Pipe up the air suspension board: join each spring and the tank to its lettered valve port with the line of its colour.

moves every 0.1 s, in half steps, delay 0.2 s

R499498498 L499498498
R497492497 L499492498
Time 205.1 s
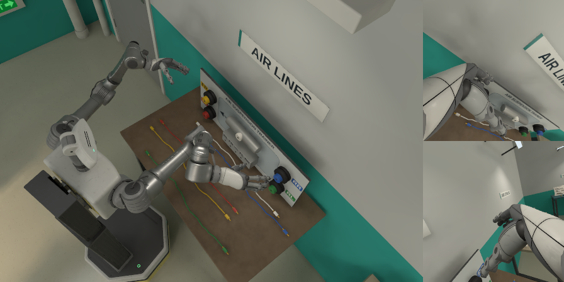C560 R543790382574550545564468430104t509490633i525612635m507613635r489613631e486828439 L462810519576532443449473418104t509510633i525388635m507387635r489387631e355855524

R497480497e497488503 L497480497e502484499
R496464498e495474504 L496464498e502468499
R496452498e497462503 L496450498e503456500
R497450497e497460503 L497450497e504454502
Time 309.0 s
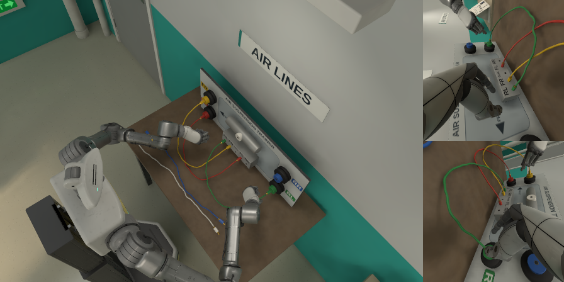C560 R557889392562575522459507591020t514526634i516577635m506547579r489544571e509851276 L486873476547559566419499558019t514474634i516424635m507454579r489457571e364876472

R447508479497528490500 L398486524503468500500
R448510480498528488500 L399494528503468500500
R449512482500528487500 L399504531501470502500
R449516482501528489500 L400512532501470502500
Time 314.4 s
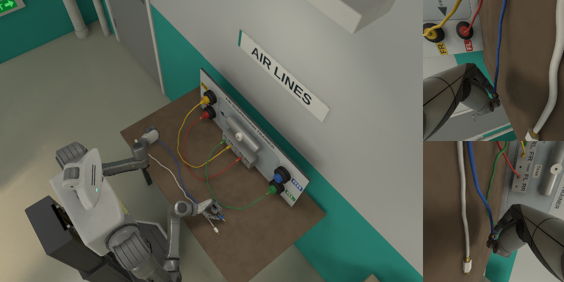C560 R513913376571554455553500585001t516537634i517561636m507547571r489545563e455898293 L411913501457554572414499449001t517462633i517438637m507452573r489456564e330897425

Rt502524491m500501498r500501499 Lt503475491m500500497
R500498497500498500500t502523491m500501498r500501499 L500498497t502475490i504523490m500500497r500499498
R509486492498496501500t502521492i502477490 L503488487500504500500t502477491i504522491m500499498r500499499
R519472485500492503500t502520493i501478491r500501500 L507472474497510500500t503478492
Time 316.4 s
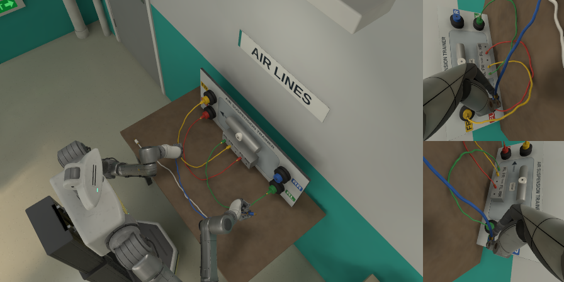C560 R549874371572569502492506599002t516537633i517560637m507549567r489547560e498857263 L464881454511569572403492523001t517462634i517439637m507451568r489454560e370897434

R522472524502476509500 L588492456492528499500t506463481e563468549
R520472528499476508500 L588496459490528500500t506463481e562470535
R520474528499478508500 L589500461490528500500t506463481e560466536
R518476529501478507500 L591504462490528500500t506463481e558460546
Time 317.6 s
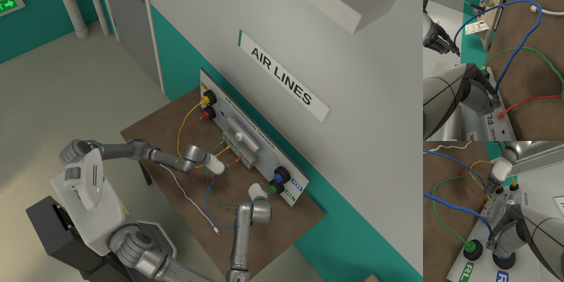C560 R563862391550580534444500583002t516537633i517560637m507549567r489547560e519830277 L523890432544580542433498574001t517462633i517438637m507451568r489454560e408875453

R518492529501490504500 L545526517496512498500t506463481
R519496523 L529512520496506498500t506463481
R513496515500498500500t506530486i506469485 L518502516t506463481
R508496509t506522491i504477490m500501499r500501499 L510500512t506466483i508537480
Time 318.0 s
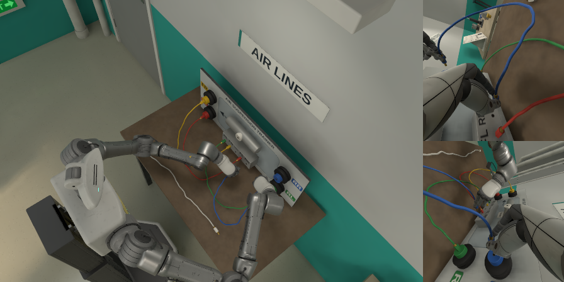C560 R568860399543581539436498576001t516537633i517560637m507549567r489547560e522830286 L536899434548581532443501582001t517462633i517438637m507451568r489454560e414869454

R504498505t505518493i503482493r500500499 Lt505473489i506530486m500500499r500499499
Rt505519493 Lt504481493i504522491m500499498
Rt506518494m500499501 Lt504482494i504520493m500500499
Rt505518494r500500501
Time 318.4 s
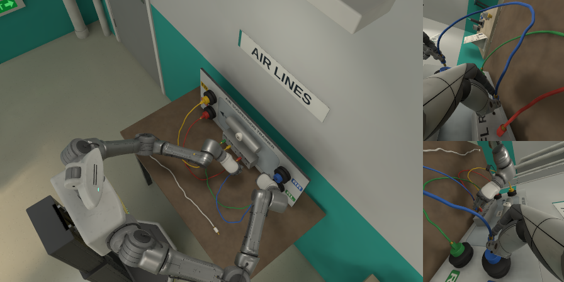C560 R569860400543581539435498576002t516537633i518561637m507549566r489547559e522830288 L538899436549581532443502582001t516462634i517439637m507451568r489453559e415868454

Rt505518494 Lr500500501
Rt506518493
R496496501t506518493 Lt505481493i500521491m500500501
R494496502t506518493 L496496501
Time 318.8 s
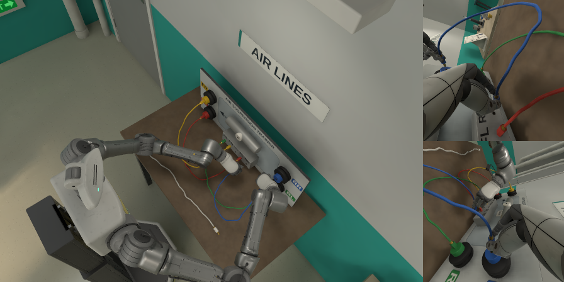C560 R569860400543581539435498576002t516537633i517562637m507548567r489547560e522830288 L538899436549581532443502582002t516463634i521438637m507451567r489453559e415868454

Rt506518493 Lt505481493
Rt506518493 L496498501t505480493i502520492
Rt506518494 Lt505480493i503520493
Rt506518494 Lt505480493
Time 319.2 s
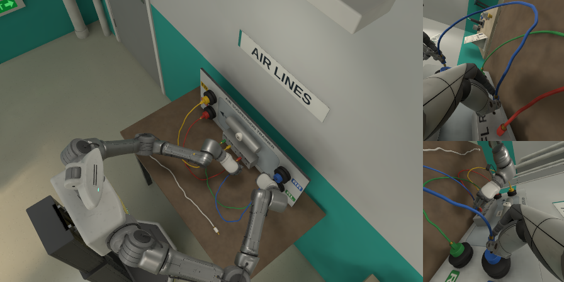C560 R569860400543581539435498576002t516537633i517562637m507548567r489547560e522830288 L538899436549581532443502582002t516463634i517438637m507451568r489453560e415868454

Rt506518494 Lt505481493
Rt506518493 Lt505481493
Rt506518493 Lt506481493
Rt506518493 Lt506481493
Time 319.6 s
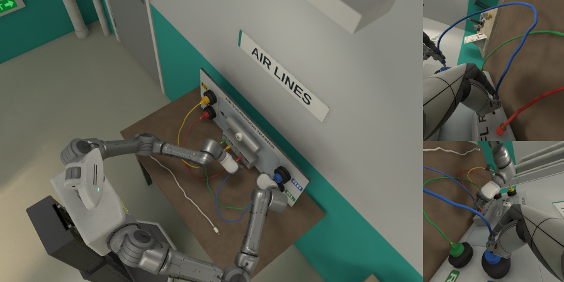C560 R569860400543581539435498576002t516537633i517562637m507548567r489547560e522830288 L538899436549581532443502582002t516463634i517438637m507451568r489453560e415868454

R503498500497498503500t506518493 L502498506498500504500t506481493
R511500501495496507500t506518493 L509498514497502505500t506481493
R513500507497496505500t506518494 L515498519495504507500t506481493
R513500510498498504500t506518494 L518498522494504508500t506481493
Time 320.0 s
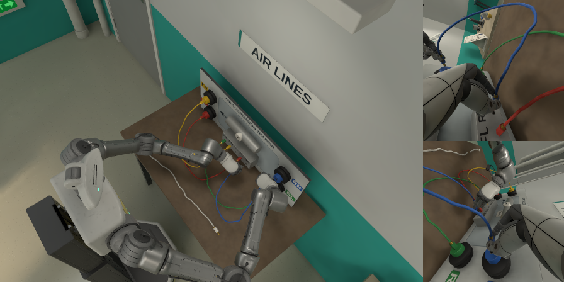C560 R570860400542582538434498575002t517537633i517562637m507548567r489547560e523829291 L538899437547582531443502582002t516463634i517438637m507451568r489453560e417866455

R510498510t506518494 L517496517494502505500t506479492i504522491
R508498506500500497500t506518493 L513496513t506479492
R503502503507500489500t506519493 L508498509t506481493i504520492
R497506500515500480500t506518493 L504500507503500497500t505481493
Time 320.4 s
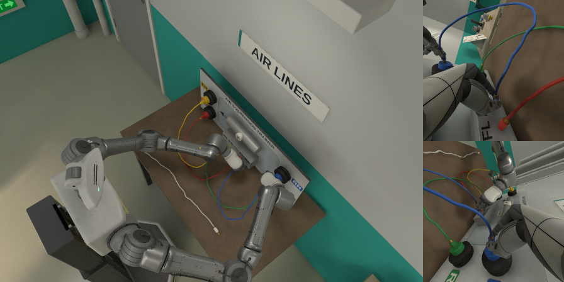C560 R574861402539584538433497574002t516537633i517562637m507548567r489547560e524829295 L543899441545585527445503584002t516462634i517438637m507451568r489453560e422861456

R496512498520500474500t506522492i504477491 L501506504510500490500t505481493i503520493
R496514498521498472500t507525490i505473489 L497510500515500480500t506481493i502521492
R499514498521498475500t507529487i506469486 L494512499520500474500t506481493
R501512502519498476500t507532485i506465483 L496516501521502472500t506478491i504525490
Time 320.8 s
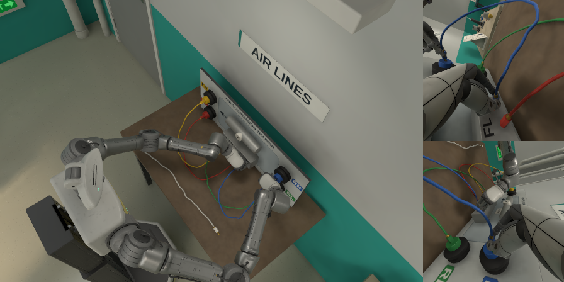C560 R574863402552570549432499574001t517538633i518562637m507548567r489547560e520835287 L544900441551580532445502584002t517462634i517438637m507451568r489453560e420863455

R505506506513496484500t508534482i508462480 L497516503520502474500t507474489i504529487
R509502508t508536482i509460479 L500512503517502476500t507471487i505533485
L504508507511504486500t507468485i506536482
Rt508535482 L506502511t508465482i509539479
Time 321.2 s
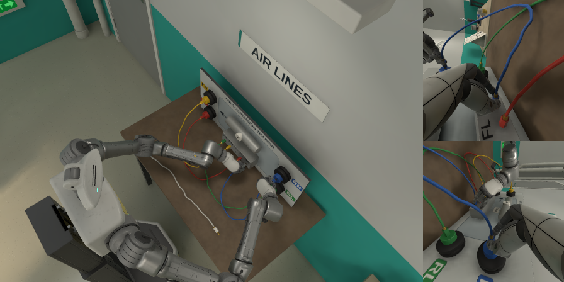C560 R574864402558559556431500572000t517539632i517562637m507548567r489547560e518840285 L543902441564566540446500584001t517461633i517437637m507451568r489453560e413872452

L506500511t508464481i509541478
L502500506499500498500
hold
hold
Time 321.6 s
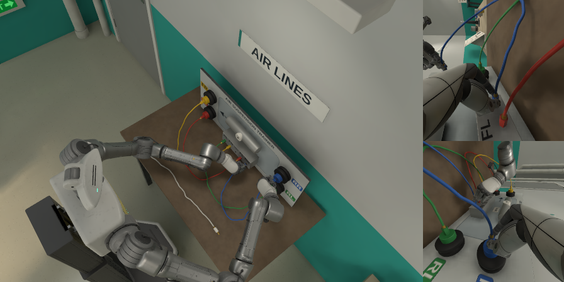C560 R575864403558559556431500572000t517540632i517563637m507548567r489547560e518840285 L544903442567562541448499585000t517460633i517437637m507451568r489453560e412872452

hold
R501498502500498497500 L499500506502504499500
R500498500502496496500 L497500505505506496500
R499498498502494496500 L495500504503506495500
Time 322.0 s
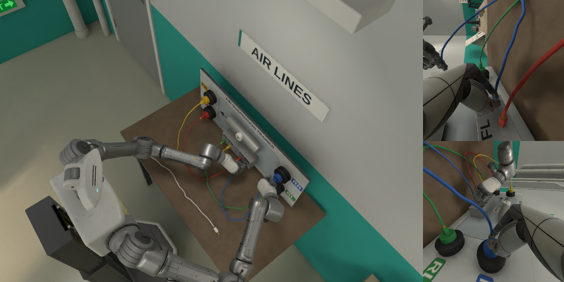C560 R575864403558559556430500571000t517540632i517563637m507548567r489547560e518840285 L544903442568561540449500586000t517460633i517437637m507451568r489453560e412872453

R497498497503494497500 L497498503502508496500
R500498500 L499498506
R504498505 L504496507502502499500
R509496508t507531485i508462481 L510498512
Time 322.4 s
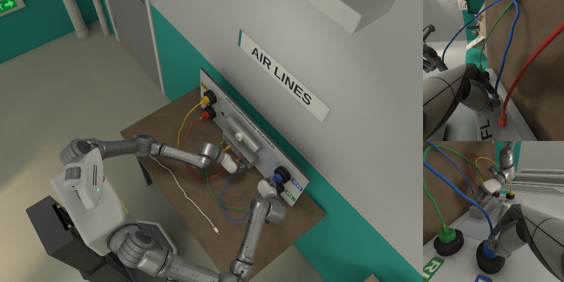C560 R575864402557557560427500569000t517540632i517563637m507548567r489547560e517841284 L544903442572558538453499588000t517460633i517437637m507451568r489453560e411871455

R514498514t507534482i509459478 L517498517
R520500518e510494525 L521500519
R524500519 L523500522t504468484i510544475
R522500518t503531485i509456475 Lt503468484i509544475
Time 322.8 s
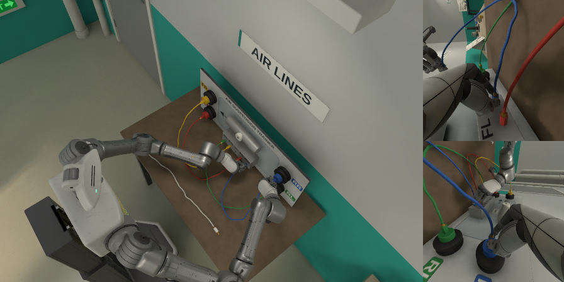C560 R576864403556557560427500569000t517540632i517563637m507548567r489547560e518840287 L545903443572559538454499589000t517458632i517436637m507451568r489453560e413869456

Rt503531485 L521500519t503469485
R514498514500500497500t503530485 L512502511t503469484
R513498513t503530485 L506502508t504468484
R508498509t503530485 L501502504t504468484
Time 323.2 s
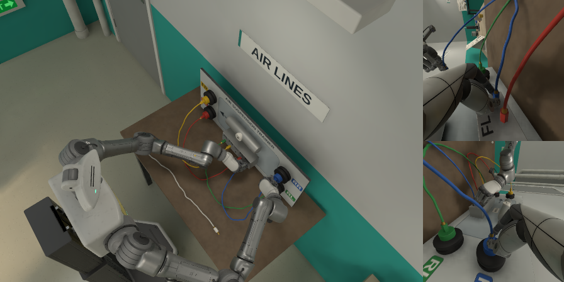C560 R576864403556558560427500568000t517541632i517564637m507548567r489547560e519840288 L547903444572558538454499589000t517458632i517436637m507451568r489453560e414868456

R501498504t503530485 L496500498t504468484
R496498501t503530485 L491500495t504468484
R493496501t503530485 L488500494t504468484
R493496501t503530485 L488498494t504467484
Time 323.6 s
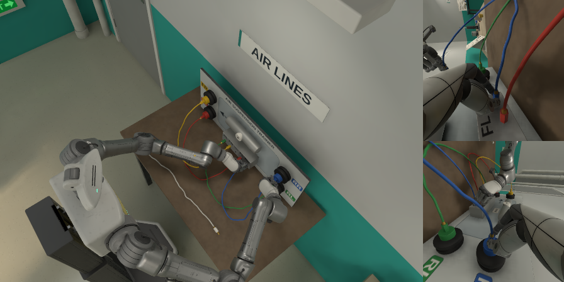C560 R576864403556557560427501568000t517540632i517563637m507548567r489547560e518840286 L546903444572558539453499588000t517459632i517436637m507451568r489453560e413869456

Rt504531485 Lt504467484
Rt504531485 Lt504467483i509544476
Rt504531485i509457476 Lt504466483
Rt504532485 L491500495t504466483
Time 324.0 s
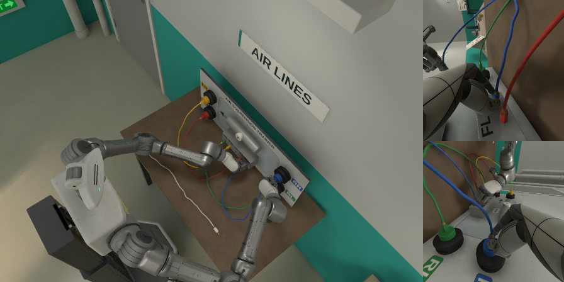C560 R576864403557557560427501569000t517540632i517563637m507548567r489547560e518840285 L546903444572558539453499588000t517460633i517436637m507451568r489453560e412869456

Rt502525489i507463482 L493500498t504466483
Rt501518494i505471488m500501499r500500499 L497498500t504466483
Rt501513496i504476491 L504498505t504467483
Rt501514495i504477491 L510498510t504467483
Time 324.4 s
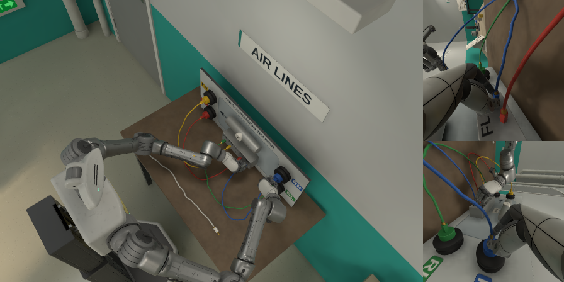C560 R576864403557557560427501569001t517539633i517562637m507549567r489547560e518840285 L546903444572558539453499588000t517459633i517436637m507451568r489453560e413869456

Rt502520493i503474489m500500501 L513498513t503470486i508541479
Rt503525490i499472487r500500501 L513498513t503468484i509545475
Rt504529488i500469485 L512498511t503468484i509545475
Rt505532485i506466482 L506498508t504468484
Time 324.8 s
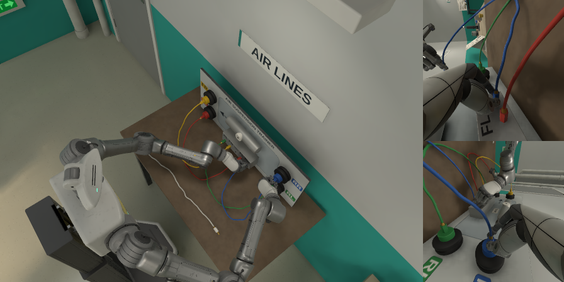C560 R575864403557557560427501569002t516537633i518561637m507549567r489547559e518840285 L546903445571558538453499588000t517458632i517435637m507451568r489453560e414868456

Rt505536483i507463480 L504498505t504469484
Rt506537481i508461478 L500498503t504468484
Rt506536481 L498498501t504468484
Rt506536481 Lt504468484
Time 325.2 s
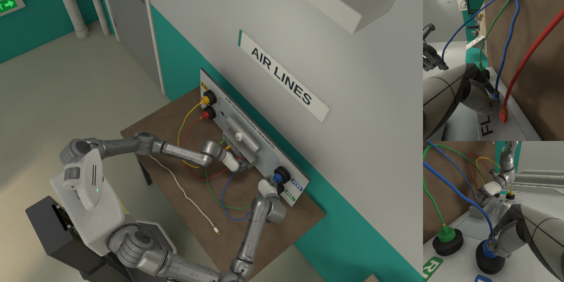C560 R575864403556557560427501568001t517538633i518561637m507549568r489547560e518840285 L546903444572558538453499588000t517458632i517436637m507451568r489453560e413868456

Rt506535483 Lt504468484
Rt506535483 Lt504468484
Rt506535482 Lt502475489i506535484
Rt506536482 L500498500t501491497i502513496
Rt506536482 L499496498t500501500i500499500
Rt506536482 L499496496
Rt506535482 L499498493500498500500i500499500
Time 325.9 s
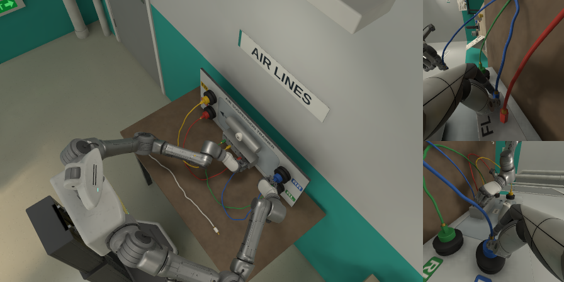C560 R575864403556557560427501568001t517538633i518561637m507549568r489547560e518840285 L546903444572558539453499588001t517460633i517435637m507451568r489453560e413869456

Rt506535482 L497498490500490500500t500500499
Rt506535482 L493500488500482497500t500501499i499497499
Rt506535483i508461479 L490502485500478497500t499505500i499494499m500501503r500502503
Rt506536482 L490502488500480497500t499509501i499493499m500501504r500501505
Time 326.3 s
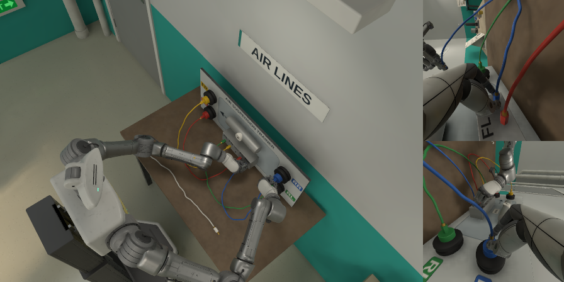C560 R575864403556557560427501568001t517538633i517561637m507549568r489547560e518840285 L546903443568558545446499584006t516464633i517433637m507451568r489453560e413873451

Rt506536481 L494500492499488498500t498509501i499496499m500501508r500501506
Rt506536481 L496498498t499506501i500499499m500501504r500501506
Rt506536481 Lt500500501m500500502r500501505
Rt506536481 Lt500497501i500501500m500500502r500502504
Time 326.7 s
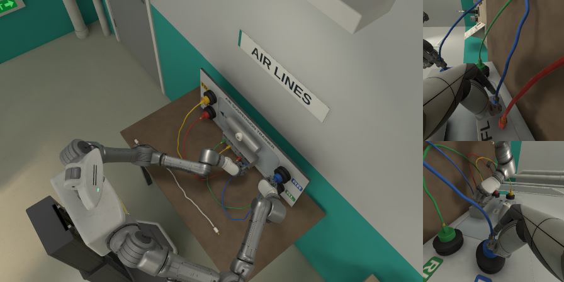C560 R575864403556557560427501568001t517538633i517561637m507549568r489547560e518840285 L545903441565558549440500580017t515473634i516428636m507453575r489455566e412878443

Rt506536481 Lt501496500i500501500m500499504r500501503
Rt506536481 Lm500500506r500501502
Rt506536481 Lt501496500i500505500
Lt501496500i500505500
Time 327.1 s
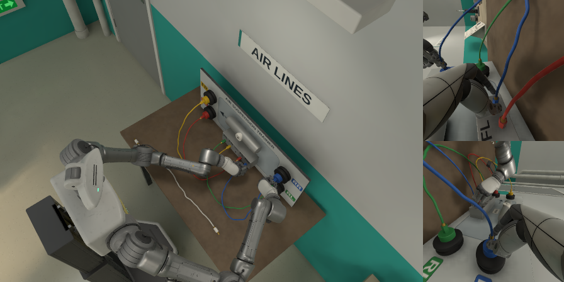C560 R575864403556557560427501568001t517538633i517561637m507549568r489547560e518840285 L545903442565558549440500580013t515470634i516429636m507452578r489456571e412878443

Li500505500
Lt501496500i501506500
Lt501496500i501506500
Lt500501500i501506500
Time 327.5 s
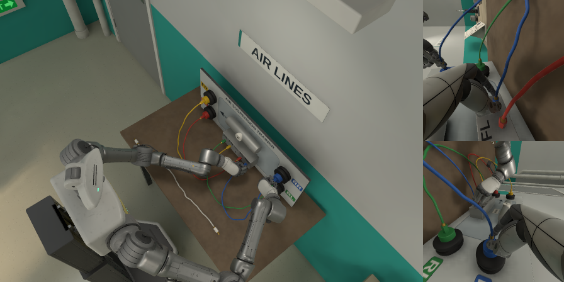C560 R575864403556557560427501568001t517538633i517561637m507549568r489547560e518840285 L545903442565558549440500580005t516466634i517436636m507453581r489457571e412878443

Lt500501500
Lt501485495i502514494m500500498r500500499
Lt503470489i505527487m500500496r500500497
Lt505460481i508536478
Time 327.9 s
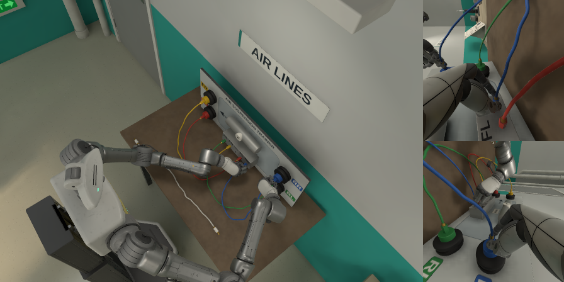C560 R575864403556557560427501568001t517538633i517561637m507549568r489547560e518840285 L545903442565558549440500580003t516465634i517439635m507453580r489456571e412878443

Lt505462482i508535480m500500497r500500497
Lt505462482m500500497r500500497
Lt504463482m500500497r500500497
Lt504463482m500500497r500500497
